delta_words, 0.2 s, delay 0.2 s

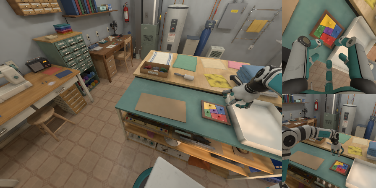R 571 439 386, 25 91 33, 80 0 -60, 60, tips 0 -38 147, 36 -12 147, 22 31 146, -22 31 146, -36 -11 146. Base. Camera 702, 0 71 70, 100 0 0

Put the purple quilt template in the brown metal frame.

done
